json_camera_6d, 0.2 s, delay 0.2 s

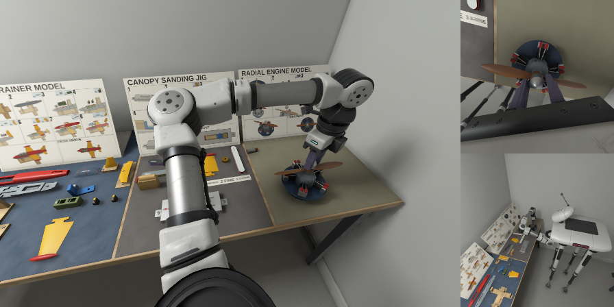R 246 27 515, -1 73 68, 79 -41 45, 34. Base. Head -11 43. Camera 497, 0 -73 -68
{"arm": {"position": [0.246, 0.027, 0.515], "rotation": [-0.610, -0.547, 0.573, 0.792, -0.411, 0.451], "gripper": 0.034}, "base": [0.000, 0.000, 0.000], "head": [-0.200, 0.749]}

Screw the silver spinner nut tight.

{"arm": {"position": [0.246, 0.027, 0.516], "rotation": [-0.964, -0.190, 0.185, 0.265, -0.657, 0.706], "gripper": 0.000}, "base": [0.000, 0.000, 0.000], "head": [-0.199, 0.749]}
